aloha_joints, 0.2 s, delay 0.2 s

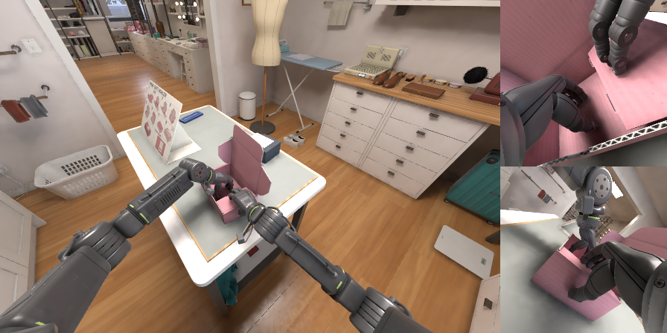R joints 20 16 -48 105 0 -44 28, 517 50 864, 43 27 -86, 72 47 50, 51, tips 12 7 105, 18 71 105, 3 71 105, -10 72 102, -23 73 92. L joints 49 26 -53 72 61 -57 -17, 609 106 825, -1 1 -100, -68 74 2, 41, tips 13 -12 105, 18 -66 106, 3 -66 105, -11 -67 102, -23 -68 92. Torso joints 727. Base. Head 0 43. Camera 134 0 1403, 74 0 -68, 0 -100 0
[0.852, 0.453, -0.919, 1.256, 1.062, -0.996, -0.303, 0.51, 0.013, -0.012, 0.105, 0.018, -0.066, 0.106, 0.003, -0.066, 0.105, -0.011, -0.067, 0.102, -0.023, -0.068, 0.092, 0.354, 0.276, -0.836, 1.839, -0.005, -0.760, 0.482, 0.64, 0.012, 0.007, 0.105, 0.018, 0.071, 0.105, 0.003, 0.071, 0.105, -0.010, 0.072, 0.102, -0.023, 0.073, 0.092, 0.727, 0.000, 0.000, 0.000, 0.000, 0.743]

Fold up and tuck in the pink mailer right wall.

[0.853, 0.446, -0.925, 1.237, 1.060, -0.999, -0.307, 0.52, 0.013, -0.013, 0.105, 0.017, -0.067, 0.106, 0.004, -0.066, 0.106, -0.011, -0.067, 0.102, -0.023, -0.068, 0.092, 0.390, 0.278, -0.841, 1.809, 0.043, -0.803, 0.469, 0.52, 0.013, 0.016, 0.104, 0.018, 0.066, 0.105, 0.003, 0.069, 0.105, -0.010, 0.065, 0.102, -0.023, 0.067, 0.092, 0.727, 0.000, 0.000, 0.000, 0.000, 0.743]
